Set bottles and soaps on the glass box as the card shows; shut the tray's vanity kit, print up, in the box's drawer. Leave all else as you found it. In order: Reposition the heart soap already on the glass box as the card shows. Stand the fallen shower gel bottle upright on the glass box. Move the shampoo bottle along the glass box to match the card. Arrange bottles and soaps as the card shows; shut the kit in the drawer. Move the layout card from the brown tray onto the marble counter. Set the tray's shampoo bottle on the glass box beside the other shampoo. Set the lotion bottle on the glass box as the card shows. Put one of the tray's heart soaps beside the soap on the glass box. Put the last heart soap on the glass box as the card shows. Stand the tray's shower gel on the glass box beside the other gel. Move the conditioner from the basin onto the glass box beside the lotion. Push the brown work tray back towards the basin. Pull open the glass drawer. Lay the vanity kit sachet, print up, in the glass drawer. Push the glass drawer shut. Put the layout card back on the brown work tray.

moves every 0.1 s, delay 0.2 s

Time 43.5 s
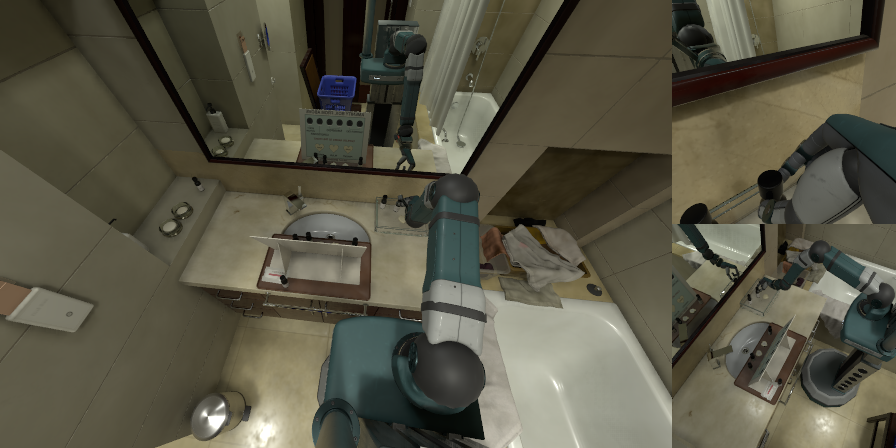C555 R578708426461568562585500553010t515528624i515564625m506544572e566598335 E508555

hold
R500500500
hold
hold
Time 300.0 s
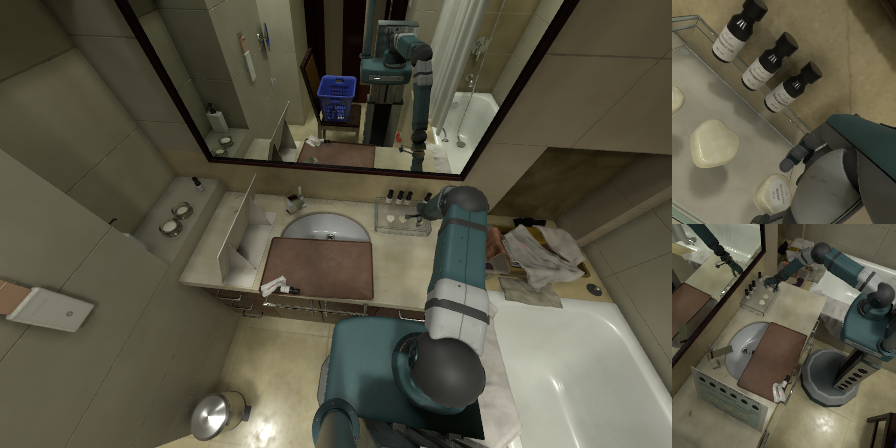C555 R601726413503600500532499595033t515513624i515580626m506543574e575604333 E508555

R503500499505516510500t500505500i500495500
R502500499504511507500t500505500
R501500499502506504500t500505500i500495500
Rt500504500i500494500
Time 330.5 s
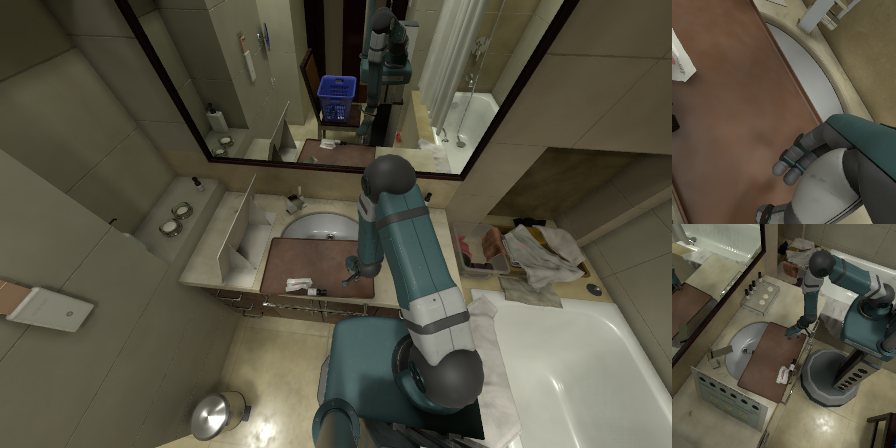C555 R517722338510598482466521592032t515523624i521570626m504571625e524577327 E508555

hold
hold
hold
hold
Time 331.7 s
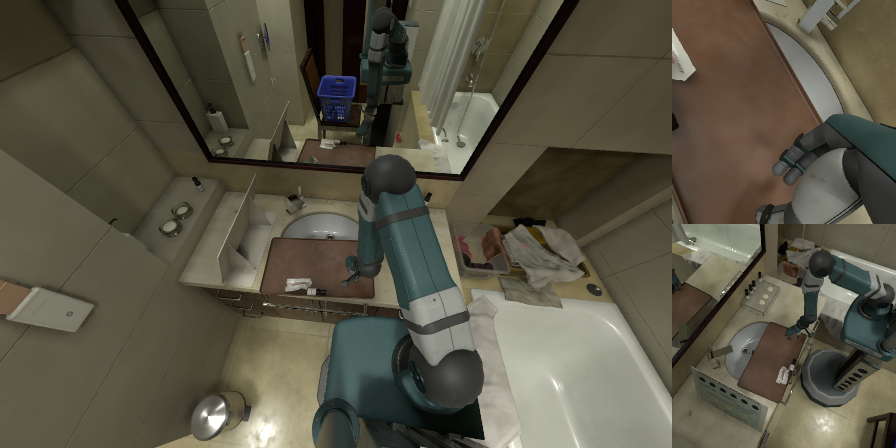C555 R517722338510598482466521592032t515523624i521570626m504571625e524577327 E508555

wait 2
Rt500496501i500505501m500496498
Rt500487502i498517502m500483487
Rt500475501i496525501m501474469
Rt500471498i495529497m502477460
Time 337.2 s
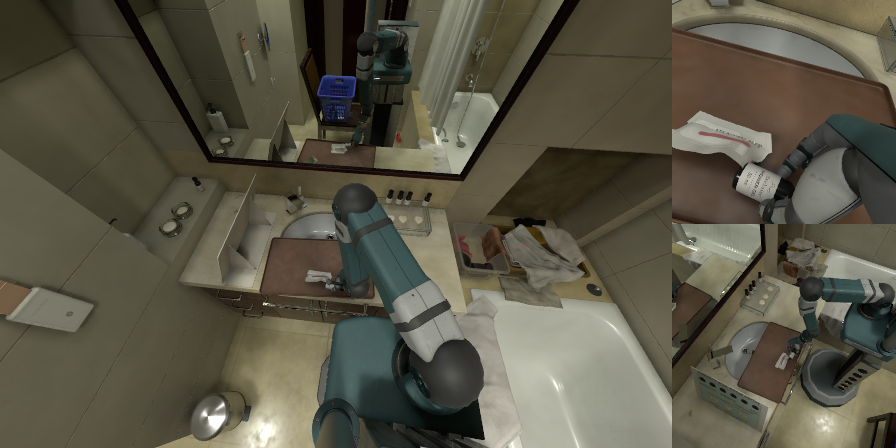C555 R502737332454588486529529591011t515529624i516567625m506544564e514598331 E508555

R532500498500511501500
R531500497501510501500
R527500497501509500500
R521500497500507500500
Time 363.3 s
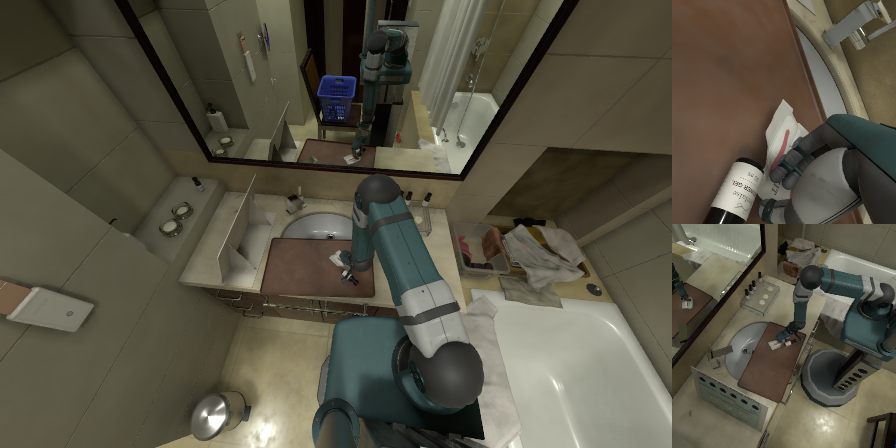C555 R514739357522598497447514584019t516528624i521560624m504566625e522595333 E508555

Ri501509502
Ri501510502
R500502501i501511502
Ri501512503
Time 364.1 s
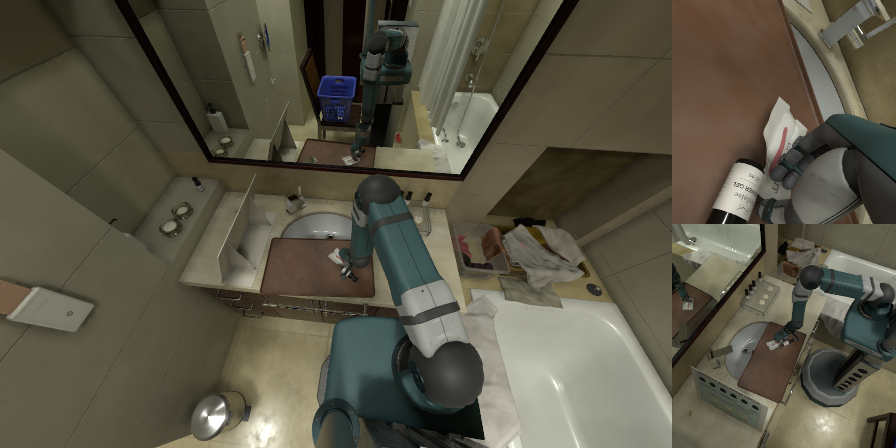C555 R514739359522598497448514584021t516528624i521563625m504566625e522595333 E508555

hold
hold
hold
hold
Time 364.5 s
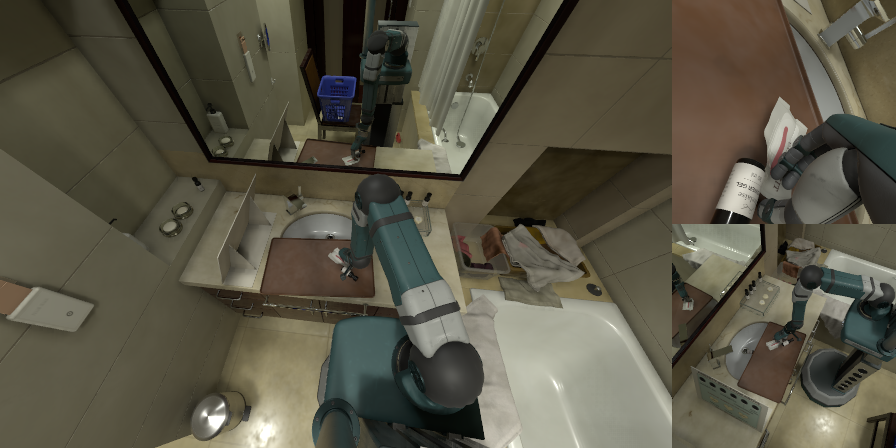C555 R514739359521598497448514584022t516528624i521566625m504566625e522595333 E508555

hold
hold
R501504500i501507502
hold
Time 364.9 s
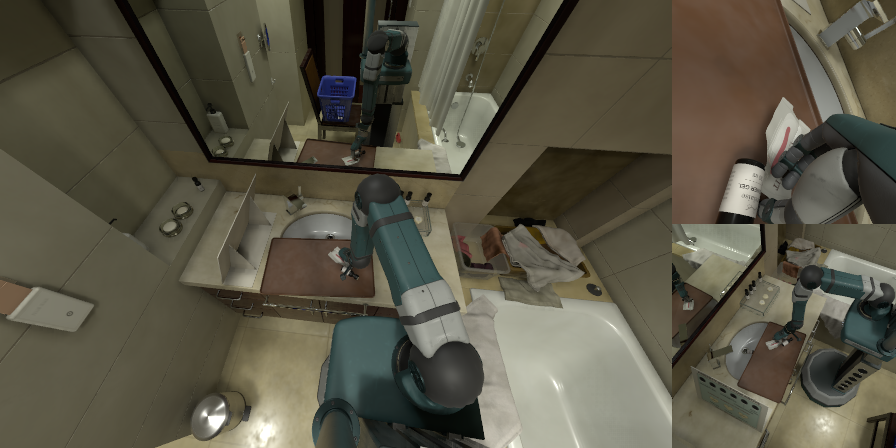C555 R514739359521598497448514584023t516528624i521568625m504566625e522595333 E508555

Ri501505502
Ri501504501
hold
Ri501503501
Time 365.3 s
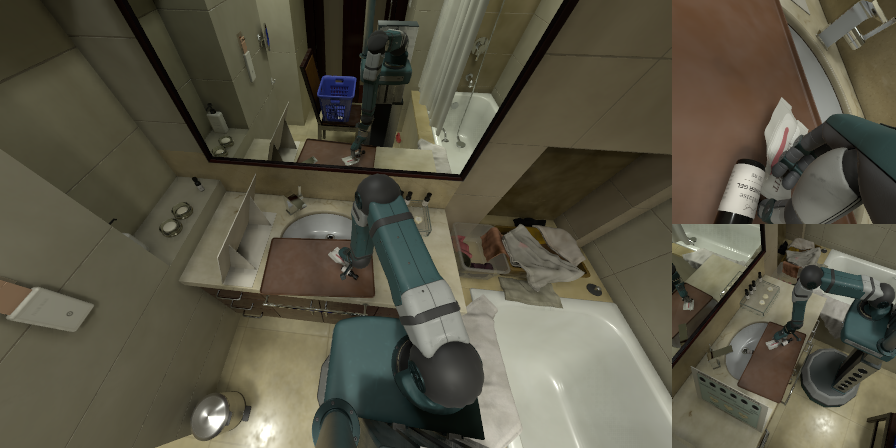C555 R514739360521598498448513584023t516528624i521569627m504566625e522595333 E508555

Ri501502500
hold
Ri501501500
hold
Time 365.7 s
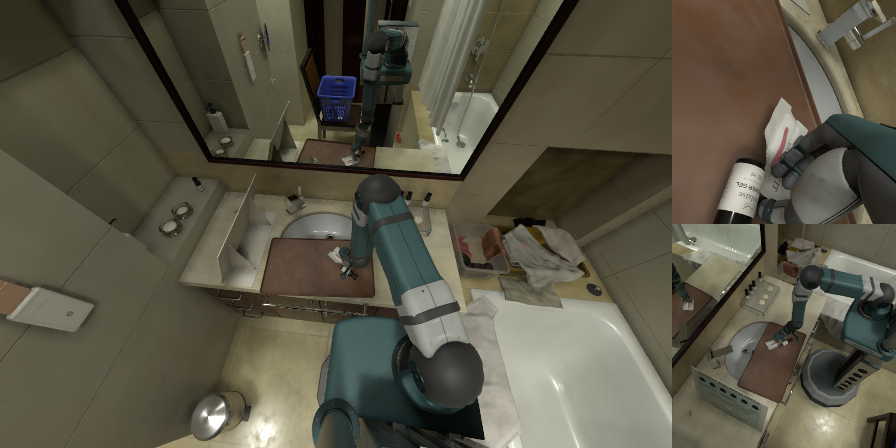C555 R514739360521598498448513584023t516528624i521568626m504566625e522595333 E508555

Ri501500500
hold
Ri501499500
hold
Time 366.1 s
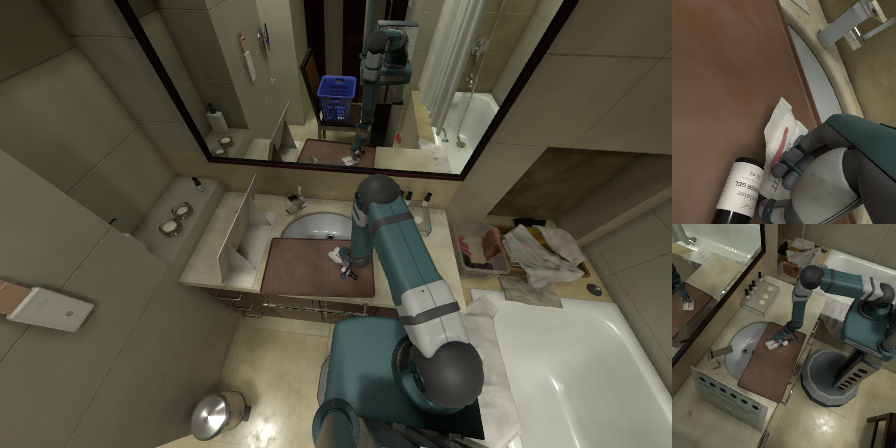C555 R514739360521598498448513584023t516528624i521568626m504566625e522595333 E508555

Ri501499500
Ri501498500
hold
Ri501498500
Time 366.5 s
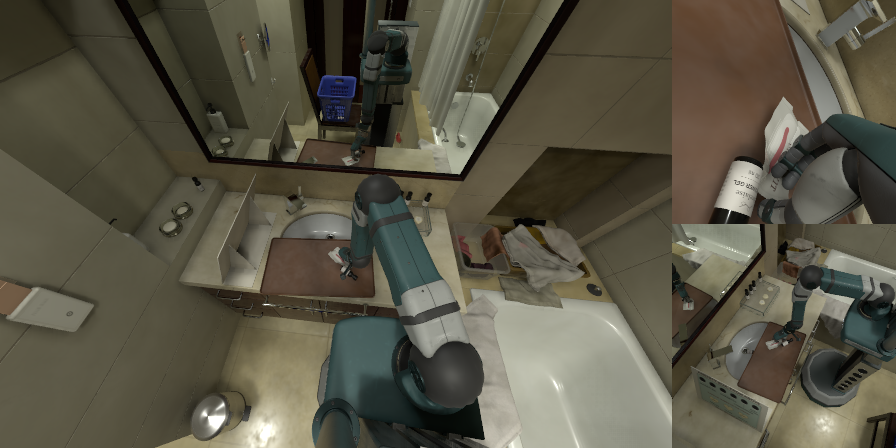C555 R514739360521598498448513584023t516528624i521567626m504566625e522595333 E508555

Ri501498500
R500500500500500500500i501497500
R500498499
R501497497499500499500i500498499
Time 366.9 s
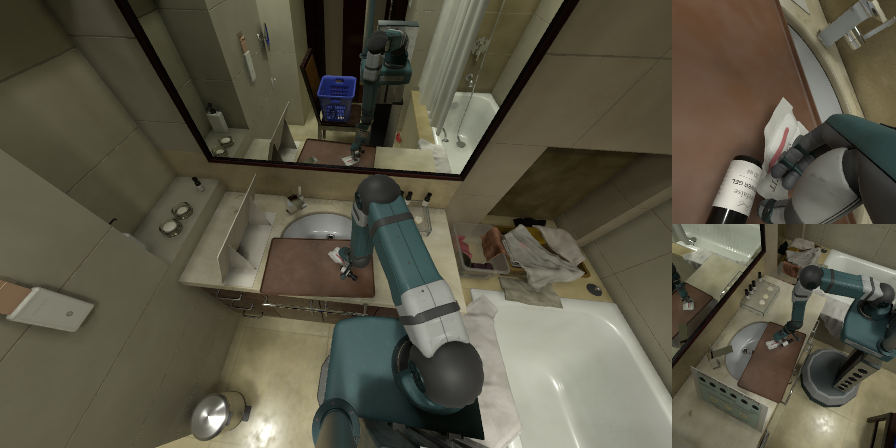C555 R514739360521598498448513584022t516528624i522566626m504566625e522595333 E508555

R501493497i499500499
R501490499t500497500i499504500m500503500
R500486500t500495500i499507500m500505500
R500484500499501500500
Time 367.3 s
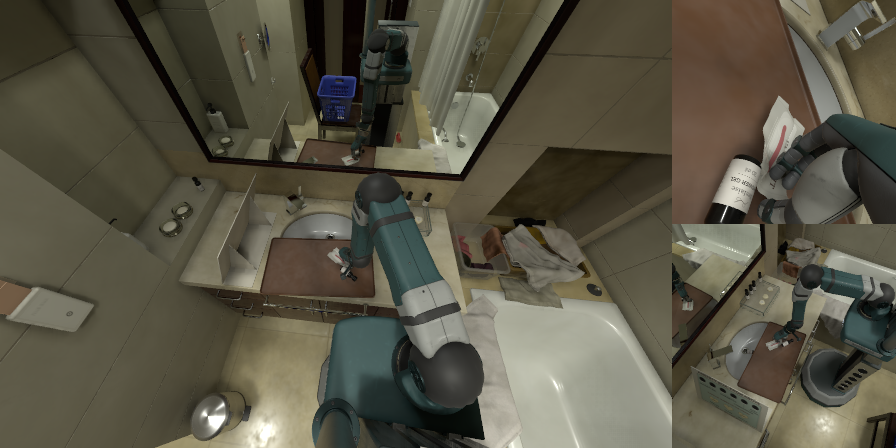C555 R514737359521598497448514584021t516528624i522564625m504566625e523592332 E508555

R499487501496505502500
R499493502493510503500
R498497504490514504500
R498499504487518504500
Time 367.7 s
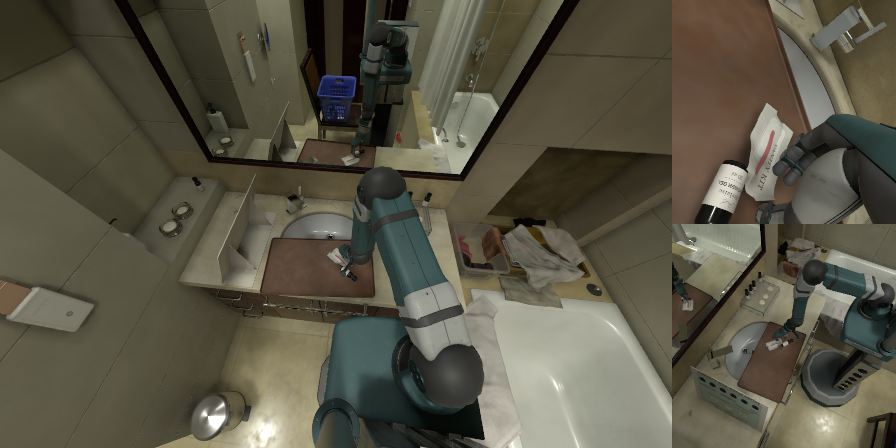C555 R514731359520598492452516586031t515524624i521570625m504570625e523587331 E508555

R498499504486520504500
R497499504486521504500
R497499504486521503500
R498499504486521502500
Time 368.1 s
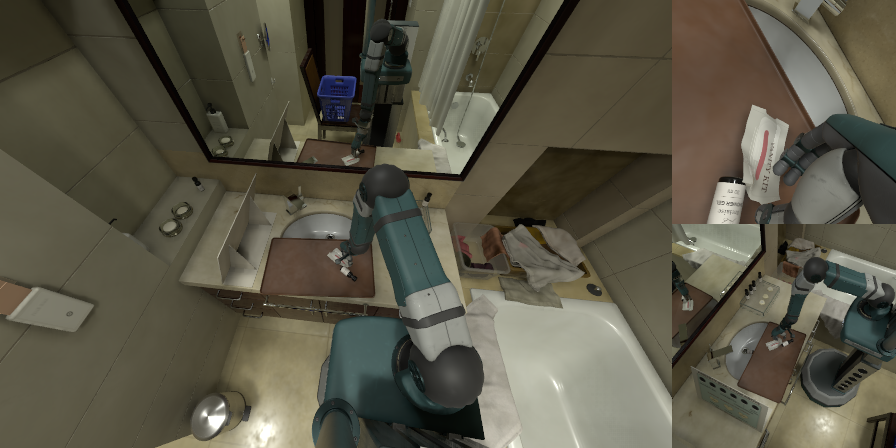C555 R512731360509595471474531592032t515523624i521571625m504571625e524586331 E508555

R498499504487520501500
R498499503489519500500
R498500502492515500500
R499500502494510500500
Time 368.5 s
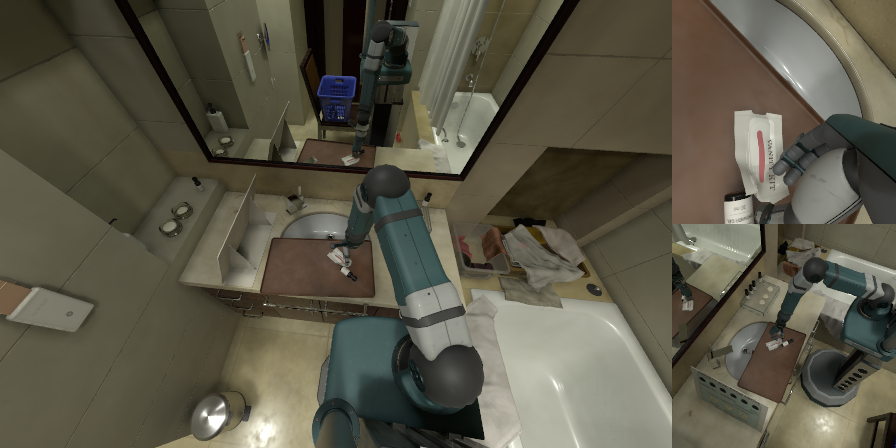C555 R510730361495588452501548588032t515523624i521571625m504571625e525587331 E508555

R499500501497505500500
R500500500499502500500
hold
hold
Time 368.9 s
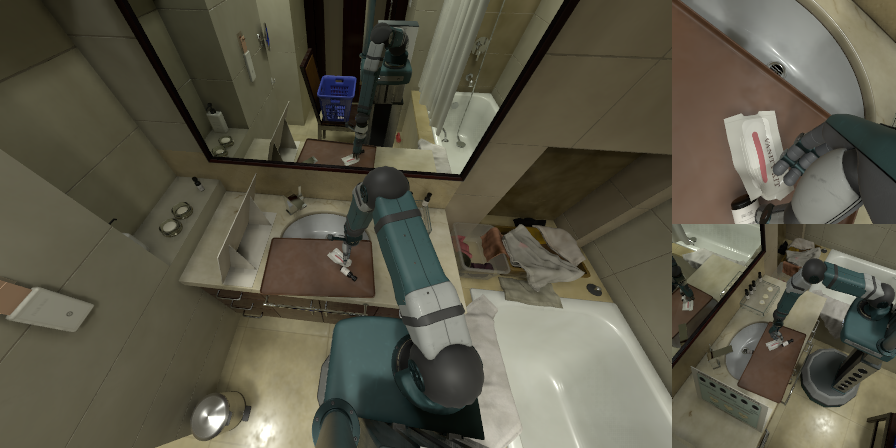C555 R510730361488584447512554583032t515523624i521571625m504571625e525588332 E508555

R501504498
R501508495
R501509495
R500509496
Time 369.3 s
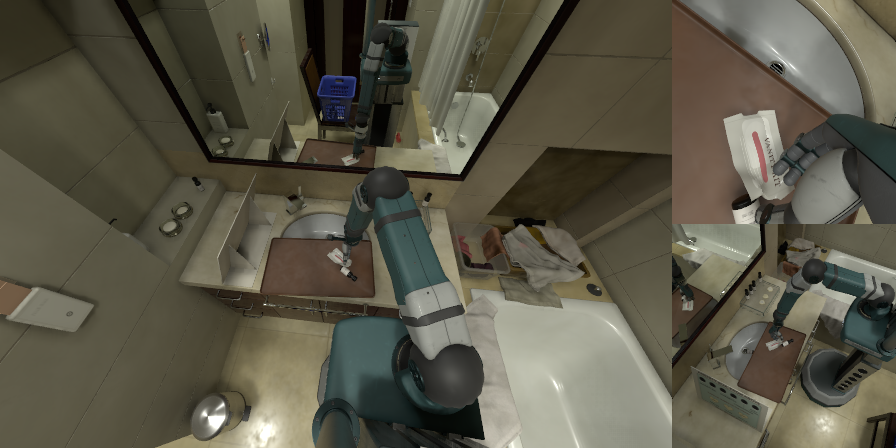C555 R510731360488584447512554583032t515523624i521571625m504571625e525589332 E508555

R500508498
R500507499
R501507500
R501507500
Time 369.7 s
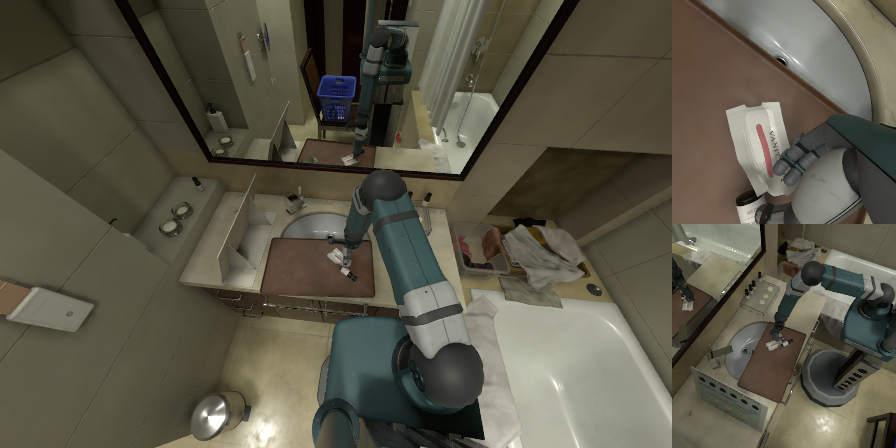C555 R510734359488584447512554583032t515523624i521571625m504571625e524592333 E508555

R500504500
hold
R500500500
hold
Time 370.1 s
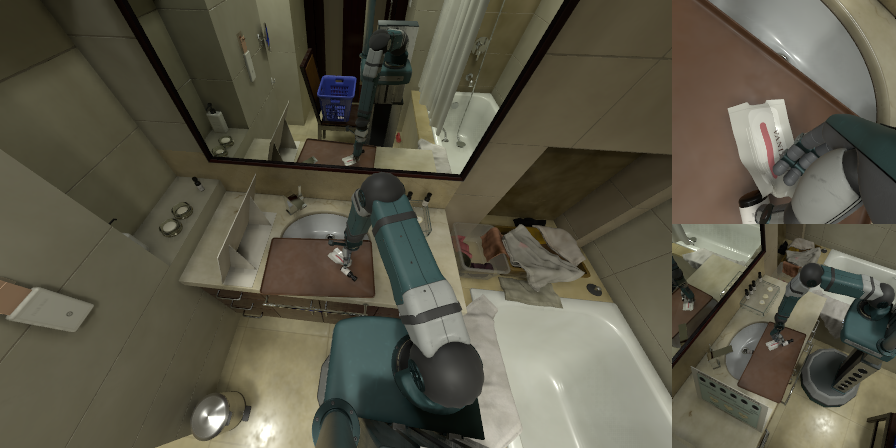C555 R510737359488584447512554583032t515523624i521571625m504571625e524594333 E508555

hold
hold
hold
hold
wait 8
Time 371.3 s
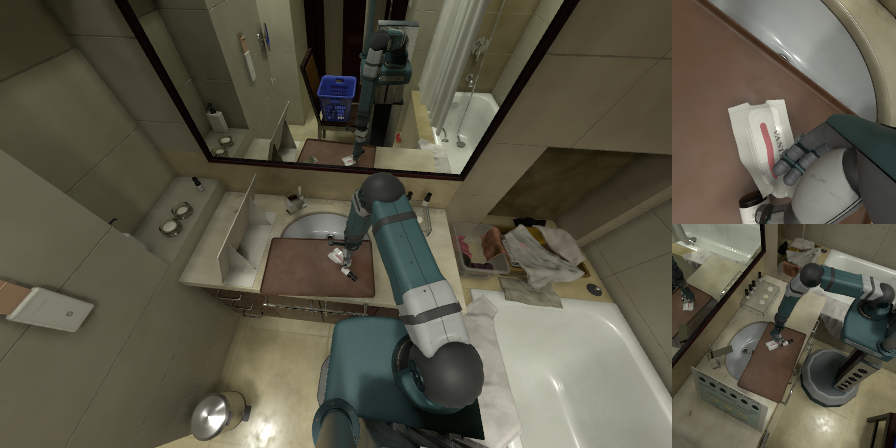C555 R510737359488584447512554583032t515523624i521571625m504571625e524594333 E508555

hold
hold
hold
hold
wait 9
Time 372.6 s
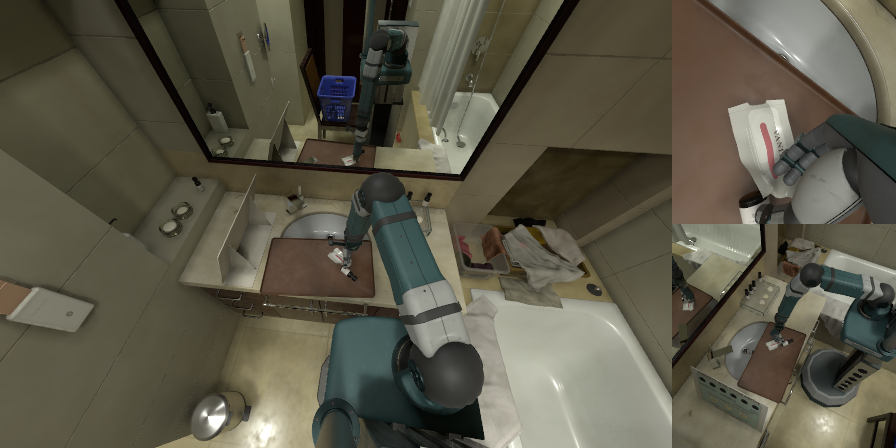C555 R510737359488584447512554583032t515523624i521571625m504571625e524594333 E508555

hold
hold
hold
hold
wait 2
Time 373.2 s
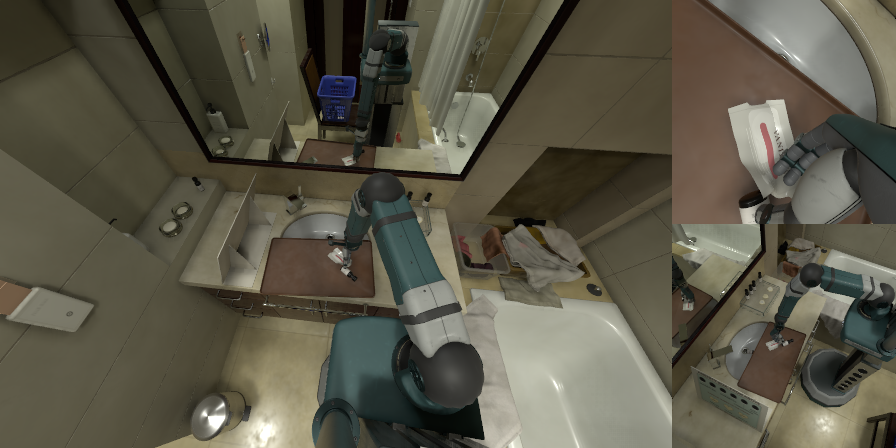C555 R510737359488584447512554583032t515523624i521571625m504571625e524594333 E508555

hold
hold
hold
R500503500
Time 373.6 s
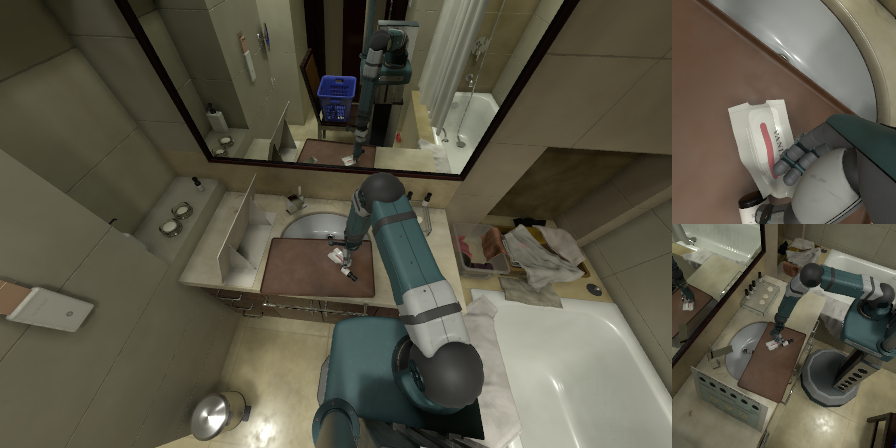C555 R510737359488584447512554583032t515523624i521571625m504571625e524594333 E508555

R500505500
R500507499
R500509499i500502501
R500510498t499502500m500503501
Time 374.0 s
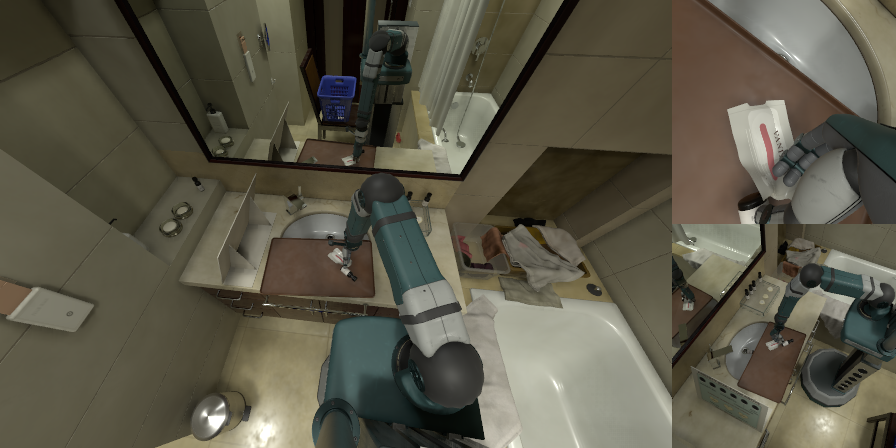C555 R510737360488584447512554583031t516521624i521568624m504568625e524595334 E508555

R500511497i500505502m500505501
R500511496t499506500i500507502m500507502
R500511496t498508499i501509502m500508502
R500512495t498509499i501511502m500510503
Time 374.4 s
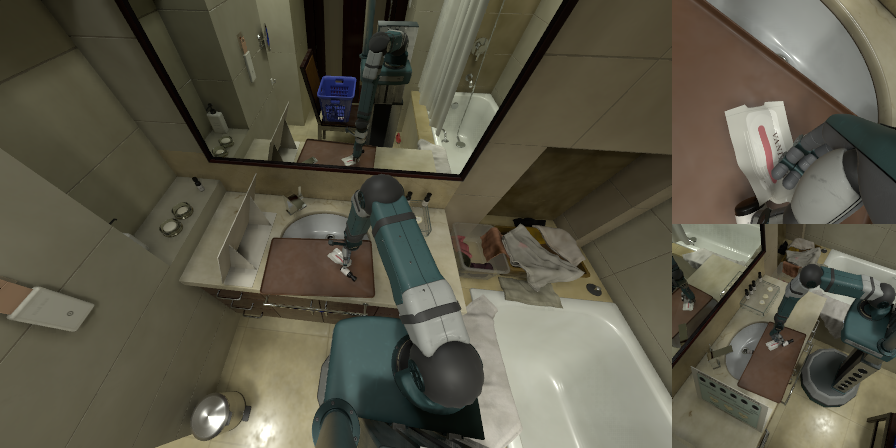C555 R510738361488584448512554583032t516517625i521565624m504565624e524596335 E508555

Rt498510499i501512502m500511503
Rt498511498i501513502m500512503
R500513496t498512498i501514502m500513503
Rt498513498i501515502m500514503
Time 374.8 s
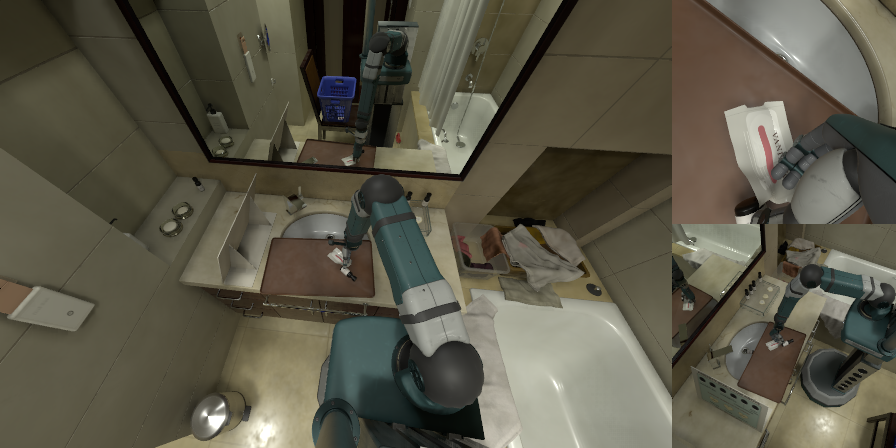C555 R510738361488584447513554583032t516518625i521565624m504565624e524596335 E508555

Rt498514498i501516502m500515503
R500513496t498514498i501517502m500515503
Rt498515498i501518503m500516504
Rt498515497i500518502m499516503
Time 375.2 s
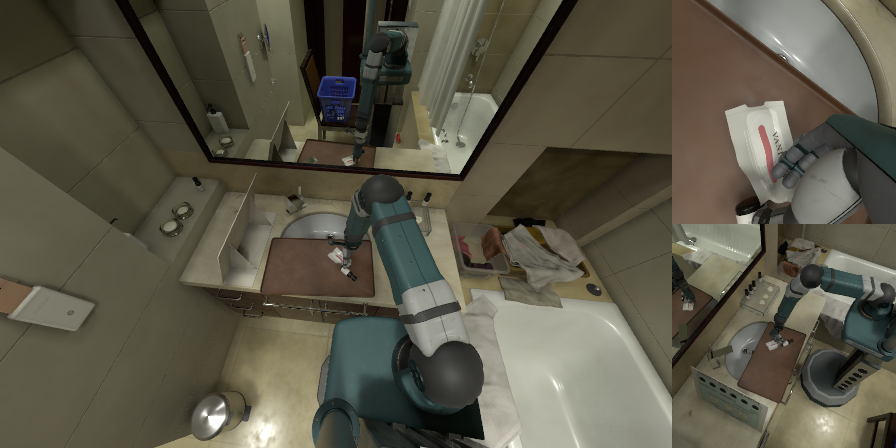C555 R510738361488584447513554583032t515519625i521566624m504567624e524596335 E508555

Rt498515497i500518502m499516503
Rt499515497i500519502m499516503
hold
Rt500514498i501518502m500516504
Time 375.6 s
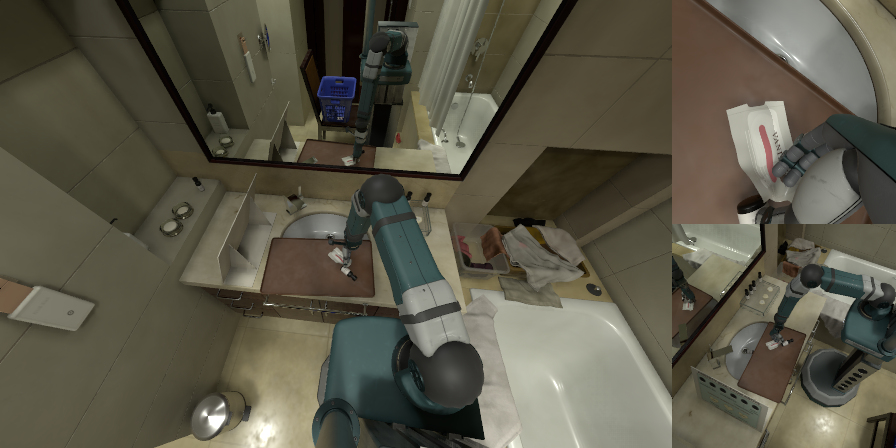C555 R510738361488584447512554583031t513522624i521569625m504569624e524596335 E508555

Rt501514498i501518502
Ri501519501
Rt502513498m500516503
hold
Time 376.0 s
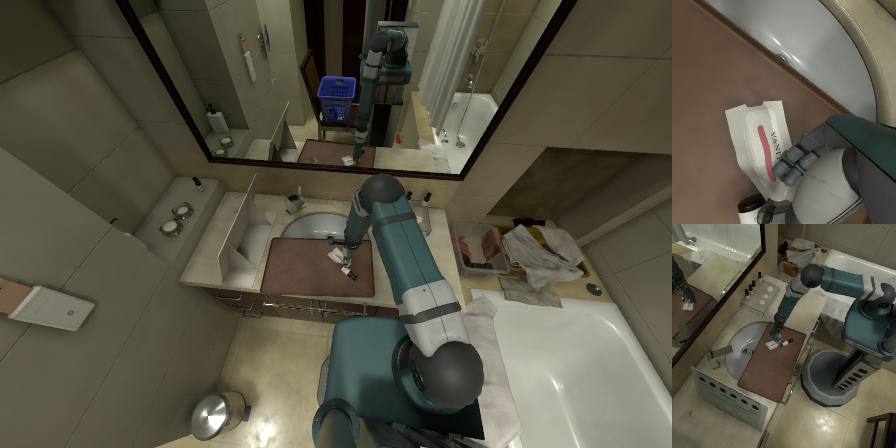C555 R510737361488584447512554583031t513524624i521569626m504570625e524595335 E508555

Rt502512498
hold
R499515496501501500500t503512497
R499515495504502501500t503511498i501520501m500517503
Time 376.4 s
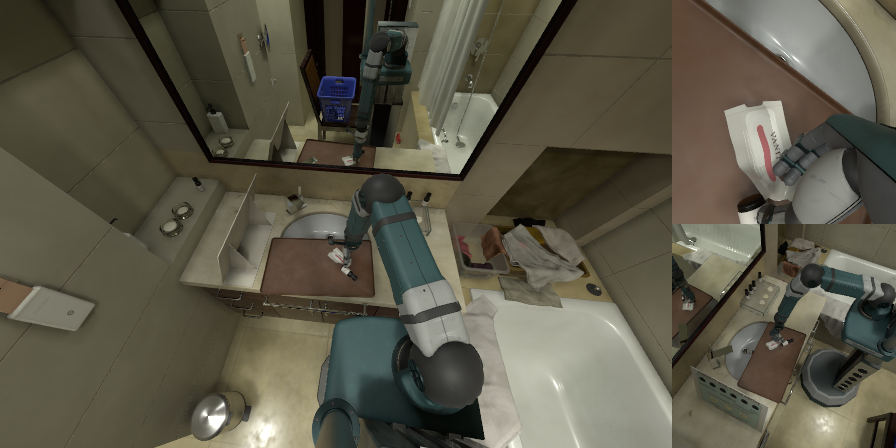C555 R510737361488584447512554583031t514524624i521570625m504570625e524595335 E508555

R499515494506505502500
R499515493507509503500t503509498i501521500m500518503
R499515493508510504500
R499516493508510504500t502509498i501520499m499517502
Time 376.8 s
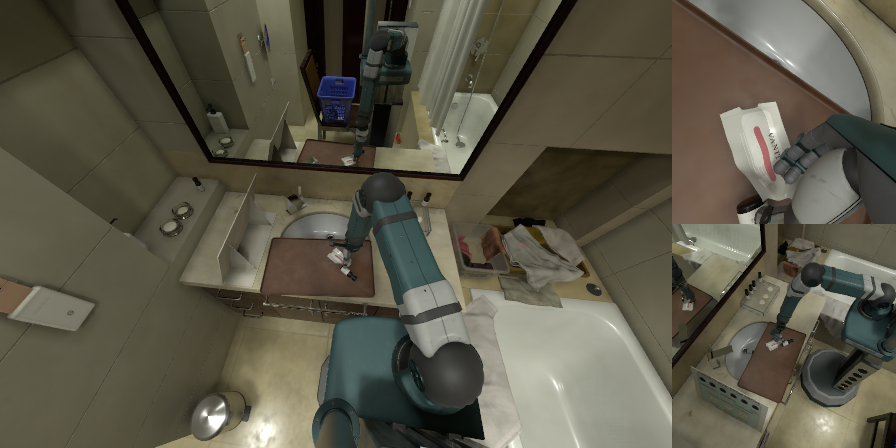C555 R510737361482587455517548586038t515521625i521574626m504574625e524593335 E508555

R498516493508509505500m499517502
R498516493508509505500i501514500
R498516495505506503500i501510500m499514502
Rt504511499i501506500m500512502
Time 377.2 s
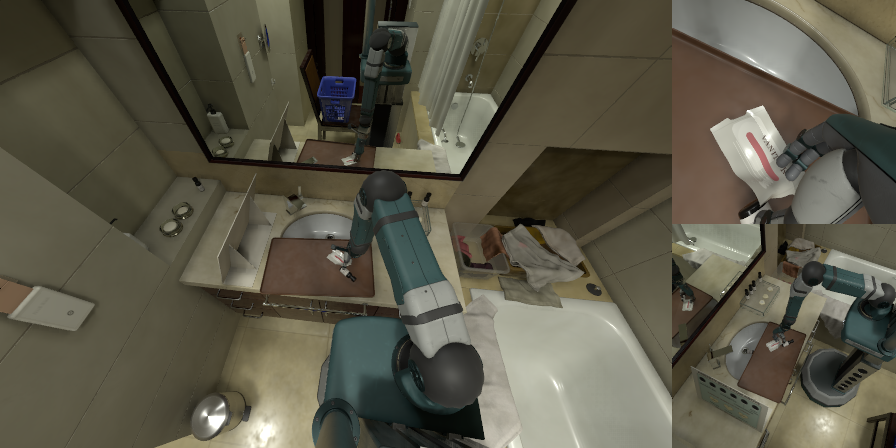C555 R509737359470590470527539588048t513519624i522585626m504579625e524592334 E508555

Ri500503500m500510502
R500516498t505511500i500501501m500509503
Rt506511500i500499501m500508503
Ri500498500m500507502
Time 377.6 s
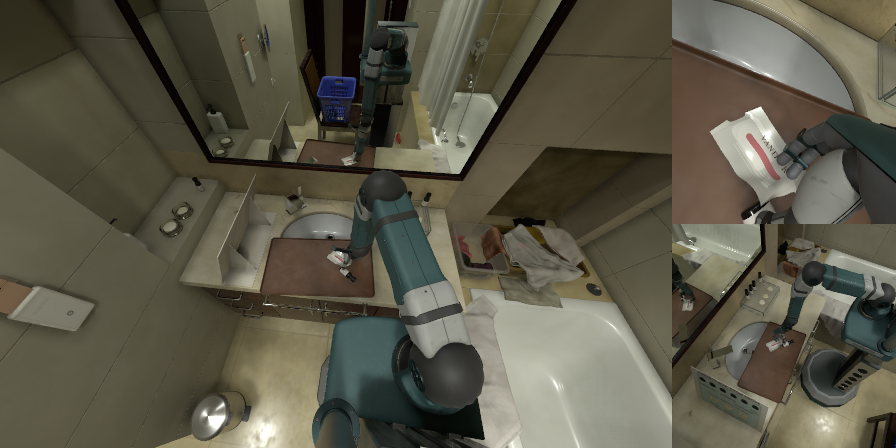C555 R509736359469590470527539588048t513519624i522584626m504579626e524592334 E508555

Ri500497500
Rt505513499i499497500m500508502
Ri499498500m499509503
Ri499497500m499509503
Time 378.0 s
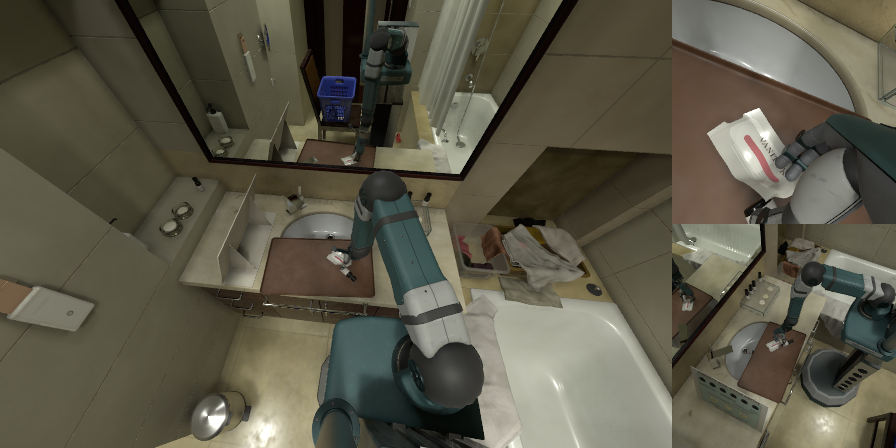C555 R510737359469591471527537589044t518518625i522579626m505576625e525593334 E508555

Rt499512498
R498512497499501500500i499498499
Rt497513498i500498499
Rm498509503
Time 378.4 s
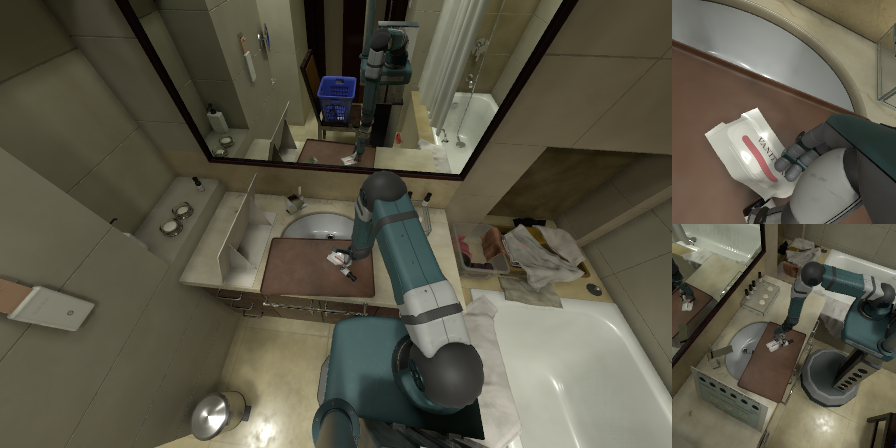C555 R510737359469591472528537589043t519518625i521576626m505575625e525593334 E508555

R497512497499500500500t496513498
Rt495513498
Rm499509504
Rt494514498
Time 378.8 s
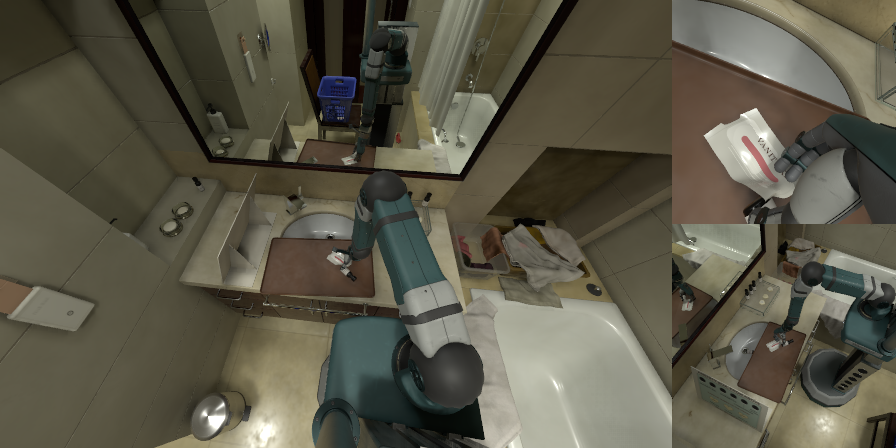C555 R510737359469591472528537589042t519518625i521575625m504575625e525593334 E508555

Rt494514498
Rt493514498
Rt493513497i500501500m500510503
R497513498494498498500m500511503
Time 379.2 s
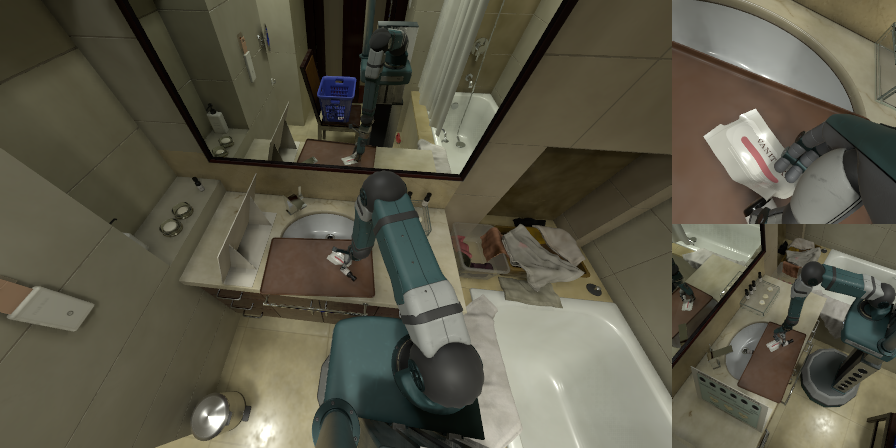C555 R510737359469591472528537589041t518518625i521575625m504574625e525593334 E508555

R496514499490496496500t495509499m500504502
R496514500488492495500t495507499i500499500
R497514499488488494500t497503500i500497501m500502502
R497514498489485495500t499509499i500498501m500501501
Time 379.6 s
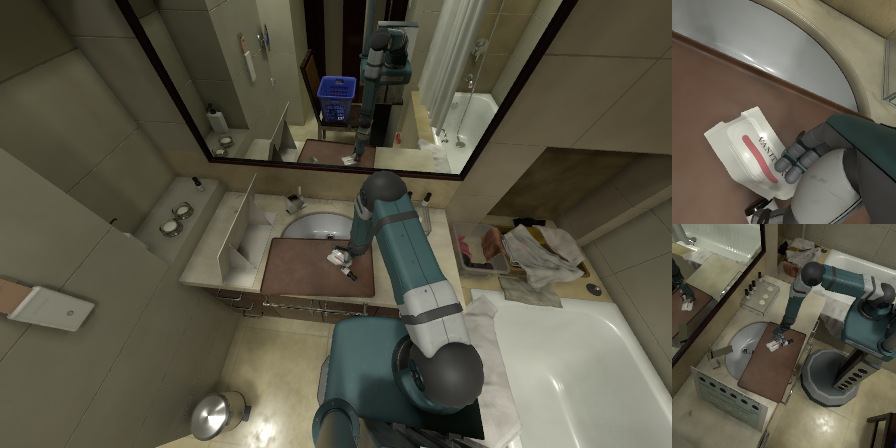C555 R510738360475589461525545586040t516517624i521574624m504571624e525593334 E508555

R498515497491484496500i500500501m500502501
R499515497492484496500t499511499i500502501m500503501
R499515496494485497500m500504501
R500515494500491499500i500504501
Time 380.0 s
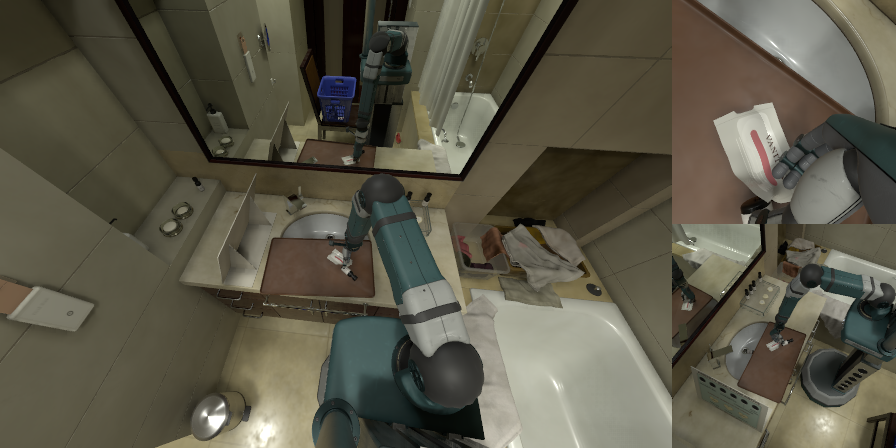C555 R510738361490584447510553584033t519516625i521565624m504564623e524596335 E508555

R501515493506497501500t495513498m500506502
R501515492509500502500t494514498
R501516492509501503500
R502516493508500502500
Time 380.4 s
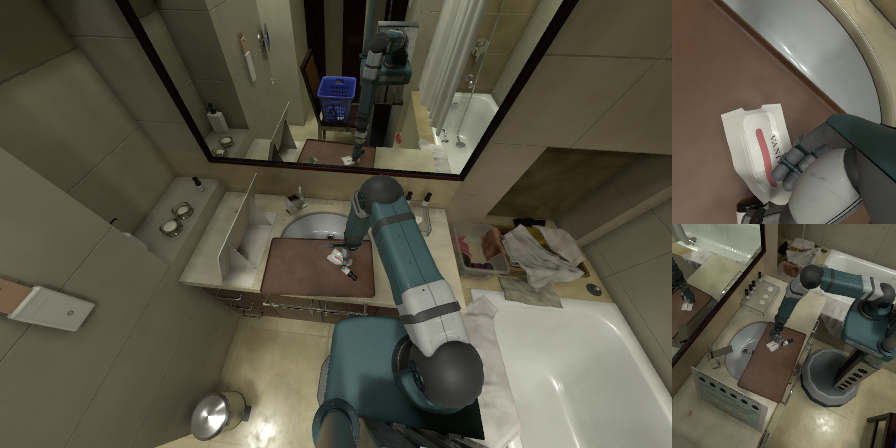C555 R510739361492588454504546588036t524512625i520563623m504563623e524595335 E508555

R502516494507500502500
Rm500505502
hold
hold
